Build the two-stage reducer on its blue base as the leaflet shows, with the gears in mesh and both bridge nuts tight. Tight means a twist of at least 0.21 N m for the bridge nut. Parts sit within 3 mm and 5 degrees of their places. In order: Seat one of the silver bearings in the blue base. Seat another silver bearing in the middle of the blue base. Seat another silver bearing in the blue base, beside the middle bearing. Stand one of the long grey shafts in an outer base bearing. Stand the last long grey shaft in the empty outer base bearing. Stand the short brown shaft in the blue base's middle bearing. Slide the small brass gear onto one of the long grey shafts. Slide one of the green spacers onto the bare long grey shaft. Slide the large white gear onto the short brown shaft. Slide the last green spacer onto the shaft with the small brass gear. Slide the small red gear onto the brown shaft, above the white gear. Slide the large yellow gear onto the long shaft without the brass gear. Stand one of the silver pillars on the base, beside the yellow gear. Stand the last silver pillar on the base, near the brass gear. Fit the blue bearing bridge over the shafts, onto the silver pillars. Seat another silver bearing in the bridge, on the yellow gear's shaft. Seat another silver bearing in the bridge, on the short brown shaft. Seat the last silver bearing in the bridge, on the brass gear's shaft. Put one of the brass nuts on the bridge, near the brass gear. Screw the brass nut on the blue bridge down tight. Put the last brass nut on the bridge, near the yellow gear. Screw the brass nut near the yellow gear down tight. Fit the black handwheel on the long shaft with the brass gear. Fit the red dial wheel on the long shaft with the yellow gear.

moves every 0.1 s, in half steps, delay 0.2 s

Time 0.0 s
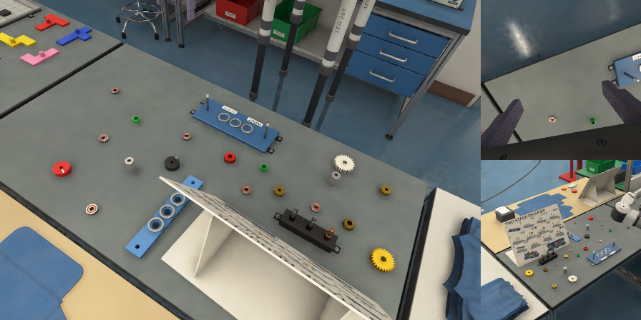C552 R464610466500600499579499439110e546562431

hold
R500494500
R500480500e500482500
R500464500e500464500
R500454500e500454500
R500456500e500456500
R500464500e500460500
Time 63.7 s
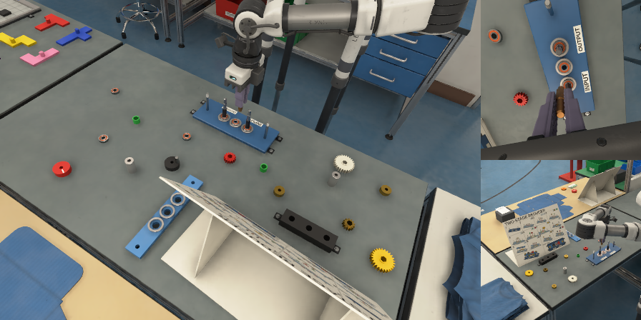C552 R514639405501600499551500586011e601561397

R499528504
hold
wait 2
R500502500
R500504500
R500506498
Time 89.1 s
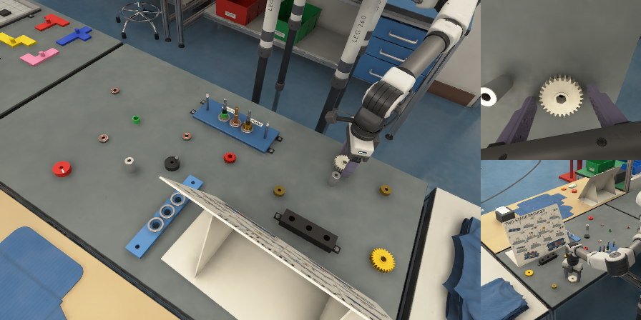C552 R588664377501600500517500599070e642573442

R500500500500500500460
R500500500500500500460
R500500500500500500460
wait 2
R500500500500500500460
R500500500500500500490
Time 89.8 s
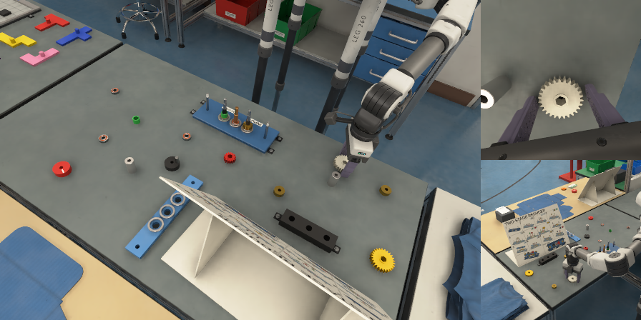C552 R588664377501600500517500599059e642573442

R500500500500500500490
R500500500500500500490
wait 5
R498474500
R492446502500502500500
R476416510500504500500
R459396518500506500500
R448388524500508500500
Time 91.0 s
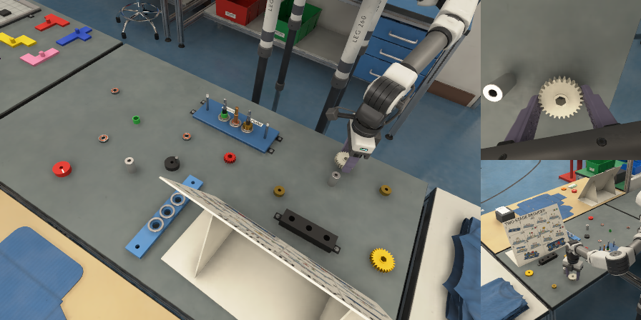C552 R588659377501600500517500599056e642570443

R440390526502510500500
R429400531502510500500
R418412535502512502500
R403434541500512502500
R391454543500512502500
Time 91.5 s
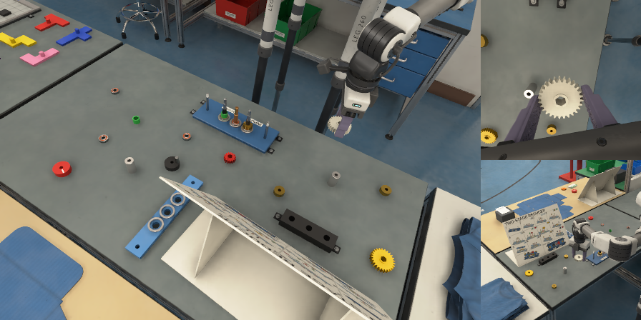C552 R573630384501600499524500597056e639553442

R384476547502512500500e457494420
R380492550502512500500e449522401
R380502550500512502500e434518400
R382508549500510502500
R385524547500510500500
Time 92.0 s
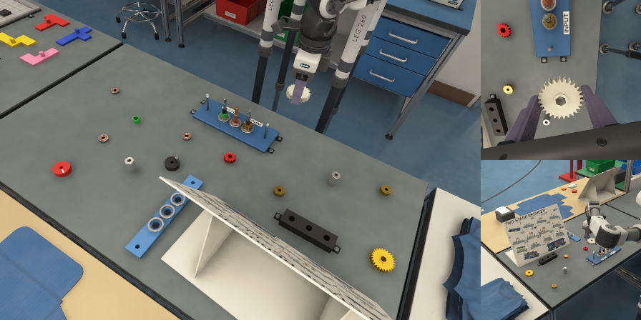C552 R544619396501600500535500594056e628549425

R395548544500510500500
R419578533500508502500
R446596523500506502500
R472586513500504502500
R491562504500504502500
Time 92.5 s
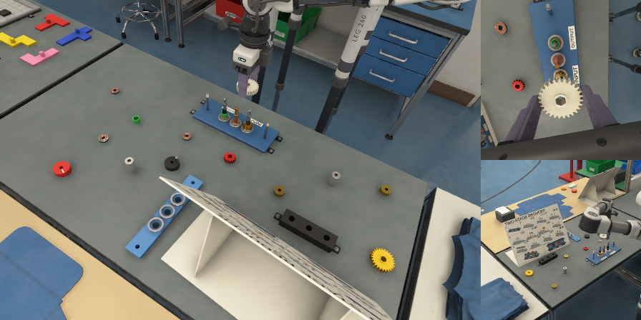C552 R517627407501600499543500590056e602551400

R498530500
R500508500
hold
hold
R502516498
R502530498500498500500
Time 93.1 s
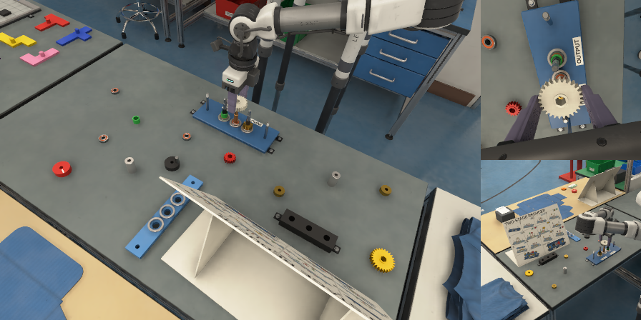C552 R512643409500600500546500589056e596558395

R500534498
R500528500
R500516500
R500506500
hold
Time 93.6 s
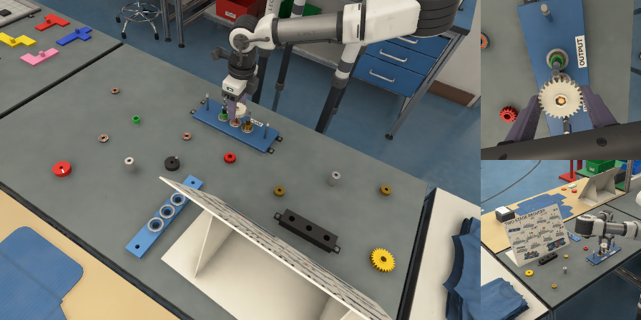C552 R512650408500600500545500589056e595561394

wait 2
R500502502
R500508502
R500510500
R500510500
R500510500
